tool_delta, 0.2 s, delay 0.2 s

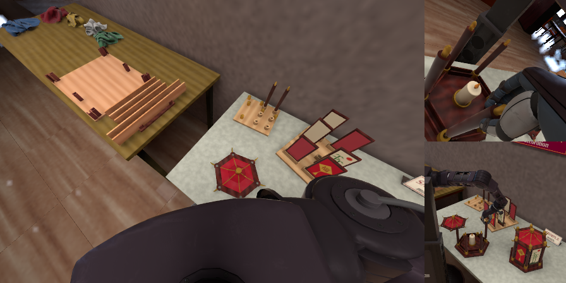R 441 482 -37, -2 100 0, -98 -2 -18, 13, tips 13 25 104, 20 50 105, 5 50 105, -9 36 47, -18 35 43. Base. Camera 694, 0 88 47, 100 0 0

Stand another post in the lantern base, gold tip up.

R500499510501500500487t500511497i499495498m500496498r500500500l501499501 B500500500
